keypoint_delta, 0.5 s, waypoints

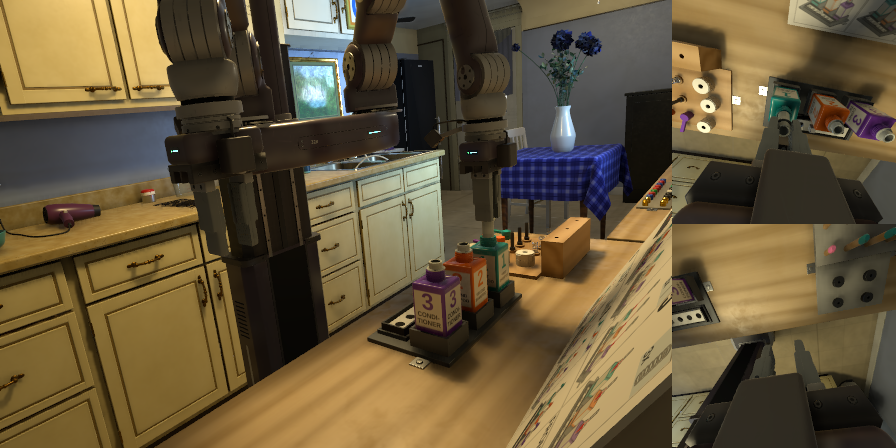R -134 118 485, 0 100 1, -68 1 -74, 30. L 240 180 727, 0 100 0, -67 0 -74, 18. Base. Camera 347, -3 23 97, 99 11 0

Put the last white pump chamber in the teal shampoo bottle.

R500500500 L500513501504500502497500495 B500500500
